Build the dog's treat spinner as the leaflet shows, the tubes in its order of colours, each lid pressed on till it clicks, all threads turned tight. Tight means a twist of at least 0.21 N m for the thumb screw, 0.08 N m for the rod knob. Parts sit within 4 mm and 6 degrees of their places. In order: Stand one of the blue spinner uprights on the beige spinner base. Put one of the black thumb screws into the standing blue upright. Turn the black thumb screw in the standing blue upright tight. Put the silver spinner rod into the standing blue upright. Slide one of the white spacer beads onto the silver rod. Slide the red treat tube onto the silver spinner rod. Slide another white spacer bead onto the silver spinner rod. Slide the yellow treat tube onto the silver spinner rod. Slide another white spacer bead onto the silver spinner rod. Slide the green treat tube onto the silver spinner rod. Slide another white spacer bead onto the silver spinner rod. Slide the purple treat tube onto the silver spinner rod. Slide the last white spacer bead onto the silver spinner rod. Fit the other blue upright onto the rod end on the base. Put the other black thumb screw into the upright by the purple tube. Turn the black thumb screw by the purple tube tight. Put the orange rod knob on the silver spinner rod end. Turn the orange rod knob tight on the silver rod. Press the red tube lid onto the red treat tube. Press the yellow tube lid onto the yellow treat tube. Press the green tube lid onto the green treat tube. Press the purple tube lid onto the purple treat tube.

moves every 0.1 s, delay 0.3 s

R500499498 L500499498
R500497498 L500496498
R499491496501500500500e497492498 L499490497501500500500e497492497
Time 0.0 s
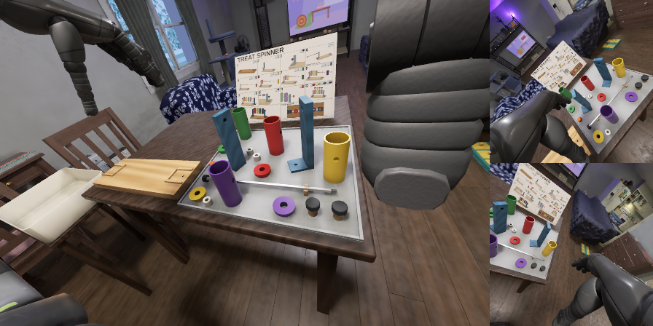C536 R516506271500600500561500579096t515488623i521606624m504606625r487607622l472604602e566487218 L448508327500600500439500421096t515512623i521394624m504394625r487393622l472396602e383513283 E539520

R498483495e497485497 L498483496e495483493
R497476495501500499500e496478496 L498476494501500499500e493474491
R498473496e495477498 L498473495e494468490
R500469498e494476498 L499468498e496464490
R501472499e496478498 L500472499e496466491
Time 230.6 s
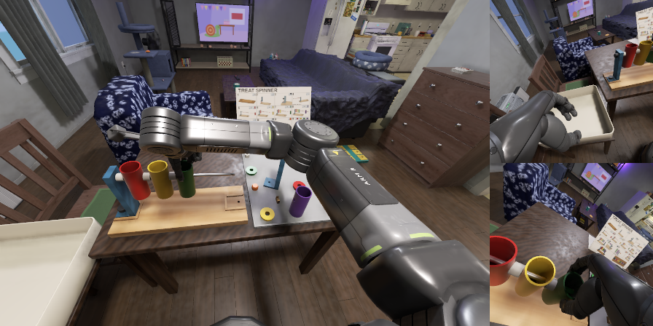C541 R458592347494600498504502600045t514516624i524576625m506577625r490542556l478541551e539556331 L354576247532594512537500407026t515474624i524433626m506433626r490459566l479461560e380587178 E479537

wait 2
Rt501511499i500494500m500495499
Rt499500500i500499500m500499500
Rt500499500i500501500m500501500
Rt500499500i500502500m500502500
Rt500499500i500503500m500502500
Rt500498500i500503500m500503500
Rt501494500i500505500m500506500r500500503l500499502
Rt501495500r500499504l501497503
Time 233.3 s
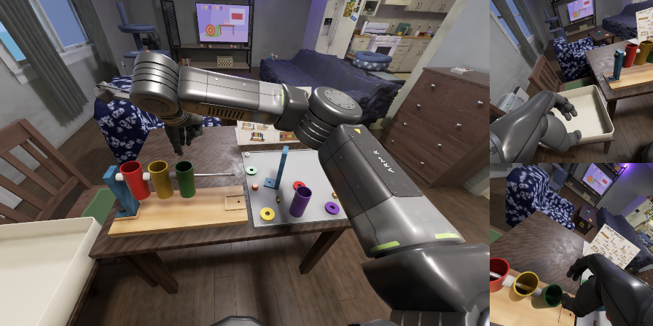C541 R462572351495600498500502600028t516529622i523571624m506572623r490540563l479539557e542540330 L354576247533594513537500407026t515474624i524433626m506433626r490459566l479461560e381587179 E479537

R544518539501496500500
R544518539501496500500
R544518539500497500500
R544518539500497500500
R544519539501497499500
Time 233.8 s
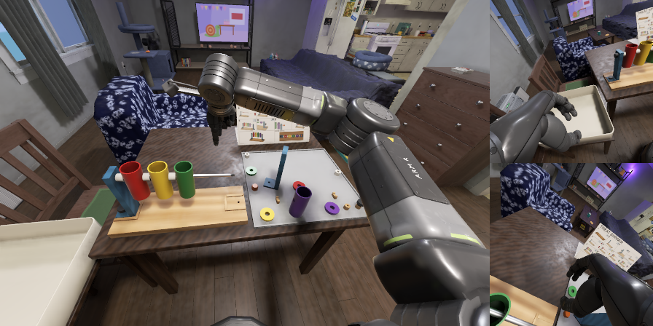C541 R483577370495600498493501600038t515520624i523573625m506573625r490540566l479539560e562544331 L354576247532594512537500407026t515474624i524433626m506433626r490459566l479461560e380587178 E479537

R543519539501496499500
R543518539501496500500
R544518539500496500500
R545518537500497500500e517507494
R548520534501497500500e517506494
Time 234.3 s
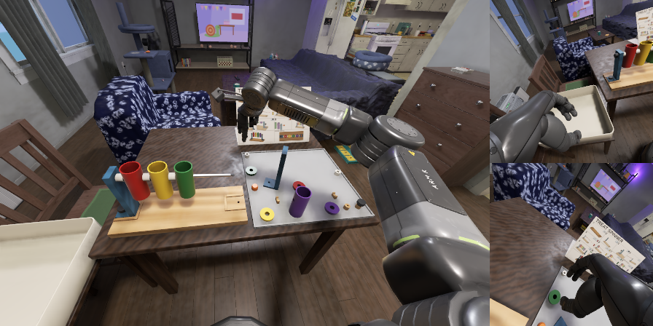C541 R504586389497600498487501599038t515520624i523573625m506573625r490540566l479539560e577552328 L353576247532594513537500407026t515474624i524433626m506433626r490459566l479461560e380587178 E479537

R551520529501497500500
R553520520501496500500
R556521511501496499500
R558521502501496499500
R558520496501497500500
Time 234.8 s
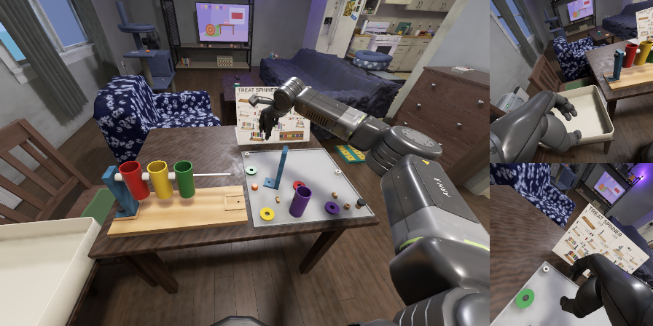C542 R527596406497600498481501598038t515520624i523573625m506573625r490540566l479539560e586556325 L353576247532594512537500407026t515474624i524433626m506433626r490459566l479461560e380587178 E479537

R558519491500497500500
R557519490500497500500
R557520490500496500500e529501476
R557520490500496500500
R558520490500496499500
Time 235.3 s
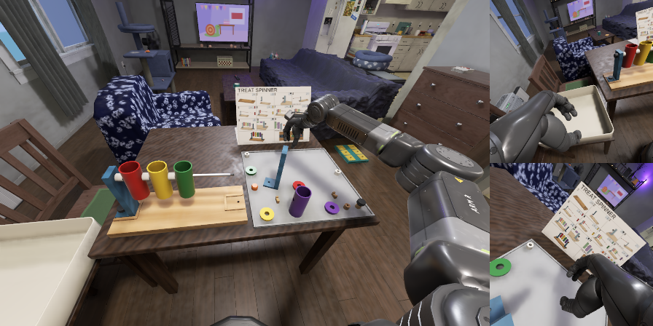C542 R555606405498600499475500597038t515520624i523573625m506573625r490540566l479539560e601561316 L353576247532594513537500407026t515474624i524433626m506433626r490459566l479461560e380587178 E479537

R557520490500497499500
R556520491500497500500
R557520491500497500500
R557520491500496499500
R555519490500496499500
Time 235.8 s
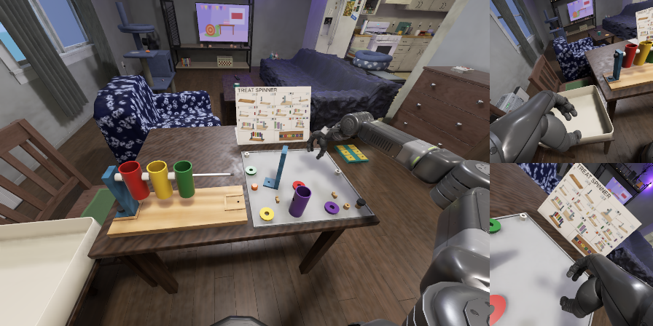C542 R583616400499600499469500595038t515520624i523573625m506573625r490540566l479539560e613562305 L353576247532594513537500407026t515474624i524433626m506433626r490459566l479461560e380587178 E479537

R548517492
R539513494501498500500
R521507497
R508502498500499499500
hold
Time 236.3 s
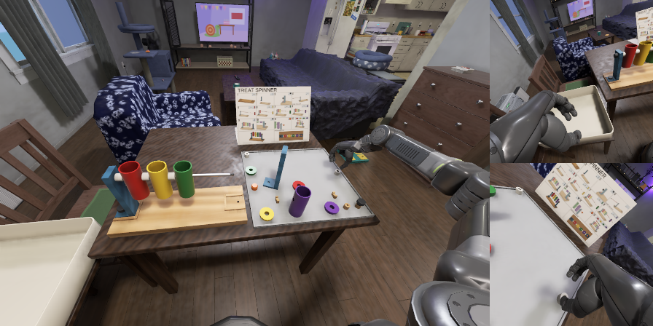C542 R609626396499600499464500593038t515520624i523573625m506573625r490540566l479539560e617563299 L353576247532594513537500407026t515474624i524433626m506433626r490459566l479461560e379587178 E479537

hold
hold
hold
hold
hold
hold
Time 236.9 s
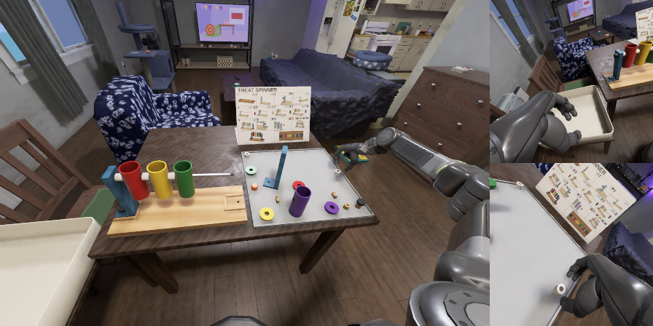C542 R613627395500600500462500593038t515520624i523573625m506573625r490540566l479539560e617564299 L353576247532594512537500407026t515474624i524433626m506433626r490459566l479461560e379587178 E479537

R498499501
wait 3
R500514501
R499528503
R499531502
R499522502e494506505
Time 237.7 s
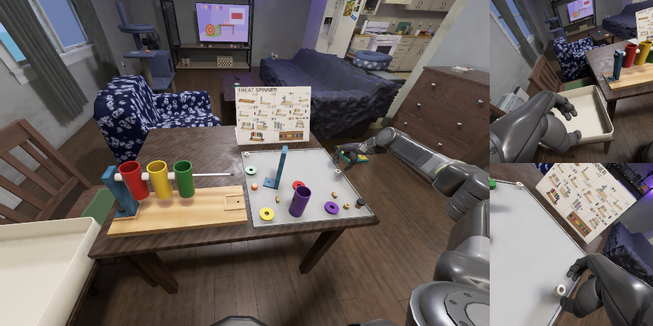C542 R613627395500600500462500593038t515520624i523573625m506573625r490540566l479539560e617564299 L353576247532594512537500407026t515474624i524433626m506433626r490459566l479461560e379587178 E479537

R500510501
R500503500
hold
Rt500502500i500497500m500497500
Rt500508500i500491500m500492500
